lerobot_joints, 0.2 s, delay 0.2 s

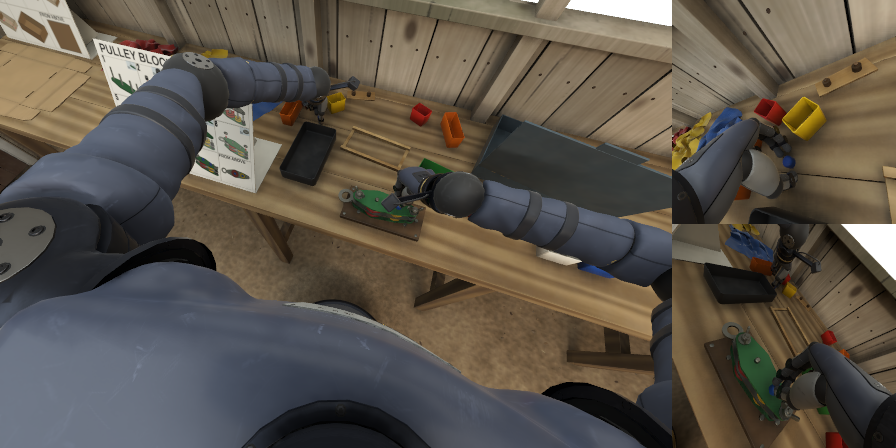R joints 63 36 -91 119 30 -67 63, 447 -30 943, 0 0 -100, 87 50 0, 0, tips 15 40 125, 24 51 125, 7 51 125, -10 40 66, -21 39 60. L joints 76 24 -112 48 56 -45 80, 722 295 866, 0 0 -100, -87 -50 0, 28, tips 15 -25 124, 24 -68 125, 6 -68 125, -10 -40 66, -21 -39 60. Torso joints 795. Base. Head 20 66. Camera 106 20 1483, 38 14 -91, 33 -94 0
{"right_j1.pos": 63.0, "right_j2.pos": 35.6, "right_j3.pos": -91.2, "right_j4.pos": 119.5, "right_j5.pos": 30.1, "right_j6.pos": -66.8, "right_j7.pos": 63.2, "right_grip.pos": 0, "right_thumb_x.pos": 15.0, "right_thumb_y.pos": 40.1, "right_thumb_z.pos": 124.7, "right_index_x.pos": 24.0, "right_index_y.pos": 50.9, "right_index_z.pos": 125.4, "right_middle_x.pos": 6.6, "right_middle_y.pos": 50.9, "right_middle_z.pos": 125.1, "right_ring_x.pos": -9.8, "right_ring_y.pos": 40.5, "right_ring_z.pos": 65.9, "right_little_x.pos": -21.4, "right_little_y.pos": 38.9, "right_little_z.pos": 59.6, "left_j1.pos": 75.6, "left_j2.pos": 24.5, "left_j3.pos": -112.1, "left_j4.pos": 47.7, "left_j5.pos": 56.3, "left_j6.pos": -45.0, "left_j7.pos": 80.5, "left_grip.pos": 29, "left_thumb_x.pos": 15.0, "left_thumb_y.pos": -25.5, "left_thumb_z.pos": 124.3, "left_index_x.pos": 23.8, "left_index_y.pos": -68.4, "left_index_z.pos": 125.0, "left_middle_x.pos": 6.0, "left_middle_y.pos": -68.3, "left_middle_z.pos": 124.9, "left_ring_x.pos": -9.8, "left_ring_y.pos": -40.3, "left_ring_z.pos": 65.8, "left_little_x.pos": -21.0, "left_little_y.pos": -39.2, "left_little_z.pos": 59.7, "t1.pos": 794.6, "forward.pos": 0.0, "left.pos": 0.0, "turn_left.pos": 0.0, "pan.pos": 19.5, "tilt.pos": 65.9}

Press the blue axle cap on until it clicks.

{"right_j1.pos": 63.3, "right_j2.pos": 35.4, "right_j3.pos": -92.6, "right_j4.pos": 118.7, "right_j5.pos": 29.4, "right_j6.pos": -65.7, "right_j7.pos": 64.0, "right_grip.pos": 0, "right_thumb_x.pos": 15.0, "right_thumb_y.pos": 44.6, "right_thumb_z.pos": 122.8, "right_index_x.pos": 22.9, "right_index_y.pos": 48.0, "right_index_z.pos": 124.2, "right_middle_x.pos": 5.6, "right_middle_y.pos": 48.3, "right_middle_z.pos": 124.0, "right_ring_x.pos": -9.8, "right_ring_y.pos": 40.4, "right_ring_z.pos": 62.2, "right_little_x.pos": -20.5, "right_little_y.pos": 39.4, "right_little_z.pos": 56.2, "left_j1.pos": 75.5, "left_j2.pos": 24.3, "left_j3.pos": -112.0, "left_j4.pos": 47.3, "left_j5.pos": 56.6, "left_j6.pos": -45.0, "left_j7.pos": 80.1, "left_grip.pos": 29, "left_thumb_x.pos": 15.2, "left_thumb_y.pos": -25.4, "left_thumb_z.pos": 124.2, "left_index_x.pos": 23.8, "left_index_y.pos": -68.5, "left_index_z.pos": 124.9, "left_middle_x.pos": 6.0, "left_middle_y.pos": -68.4, "left_middle_z.pos": 124.8, "left_ring_x.pos": -9.8, "left_ring_y.pos": -40.4, "left_ring_z.pos": 65.9, "left_little_x.pos": -21.1, "left_little_y.pos": -39.2, "left_little_z.pos": 59.4, "t1.pos": 793.8, "forward.pos": 0.0, "left.pos": 0.0, "turn_left.pos": 0.0, "pan.pos": 19.5, "tilt.pos": 65.9}
